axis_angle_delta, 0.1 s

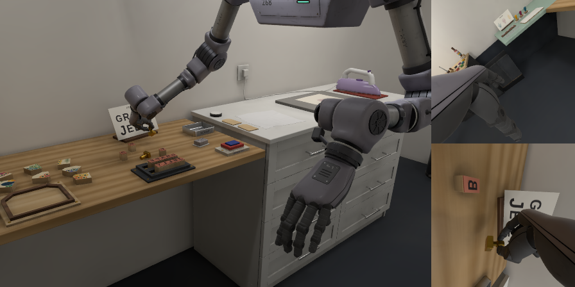R 134 -667 65, -77 -13 -62, 39 -87 -31, 1, tips 13 36 123, 22 59 125, 5 45 62, -12 42 56, -28 40 51. L 346 327 166, 0 0 -100, -100 0 0, 96, tips 15 12 123, 26 -105 124, 5 -106 125, -16 -106 122, -40 -102 103. Base. Camera 829 673 544, -58 -74 -35, -79 61 1

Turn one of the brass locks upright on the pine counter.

right position: 2.4 0.0 -1.1; rotation: -0.96 -0.25 0.09 21.0; gripper: 0.0; thumb: 0.6 2.5 -1.0; index: -0.2 -2.5 -1.2; middle: 0.0 0.0 0.0; ring: 0.0 0.0 0.0; little: 0.0 0.0 0.0
left position: 0.0 0.0 0.0; rotation: -0.96 0.27 0.06 0.1; thumb: 0.0 0.0 0.0
base: 0.0 0.0 0.0
